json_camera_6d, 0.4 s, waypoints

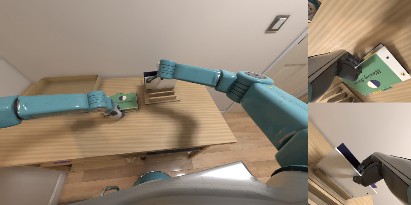R 46 -160 631, 13 34 93, -14 -93 35, 9, tips 15 34 124, 21 58 126, 4 58 126. L -212 21 615, -6 -37 93, -30 -88 -37, 0, tips 17 -58 114, 21 -68 127, 4 -75 125. Base. Head -11 52. Camera 548, 0 -62 -79
{"right": {"position": [0.046, -0.160, 0.631], "rotation": [-0.982, 0.174, 0.075, -0.137, -0.925, 0.353], "gripper": 0.009, "thumb": [0.015, 0.034, 0.124], "index": [0.021, 0.058, 0.126], "middle": [0.004, 0.058, 0.126]}, "left": {"position": [-0.212, 0.021, 0.615], "rotation": [-0.951, 0.303, 0.057, -0.302, -0.878, -0.372], "gripper": 0.000, "thumb": [0.017, -0.058, 0.114], "index": [0.021, -0.068, 0.127], "middle": [0.004, -0.075, 0.125]}, "base": [0.000, 0.000, 0.000], "head": [-0.200, 0.903]}

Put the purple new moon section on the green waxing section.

{"right": {"position": [0.046, -0.160, 0.631], "rotation": [-0.982, 0.175, 0.075, -0.138, -0.925, 0.353], "gripper": 0.000, "thumb": [0.015, 0.040, 0.124], "index": [0.021, 0.051, 0.125], "middle": [0.004, 0.053, 0.125]}, "left": {"position": [-0.212, 0.024, 0.623], "rotation": [-0.951, 0.303, 0.058, -0.308, -0.932, -0.193], "gripper": 0.000, "thumb": [0.021, -0.070, 0.106], "index": [0.020, -0.057, 0.124], "middle": [0.004, -0.069, 0.124]}, "base": [0.000, 0.000, 0.000], "head": [-0.200, 0.903]}
